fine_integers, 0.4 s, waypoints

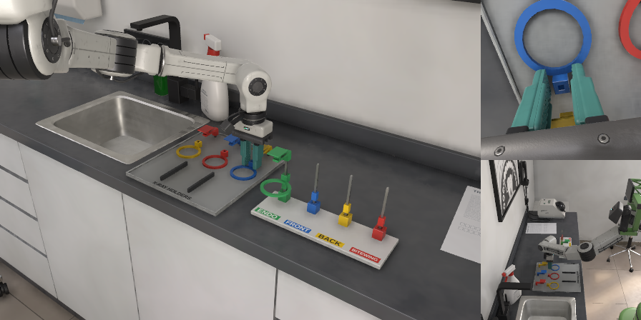R 875 -14 24, 0 0 -100, -8 100 0, 25. Base. Camera 27 -685 647, 67 56 -50, 65 -76 1
87509,-1369,2434,-1186,31391,-41,2482,0,0,0

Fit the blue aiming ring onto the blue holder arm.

87524,-1367,2720,-1186,31388,-35,0,5,19,0
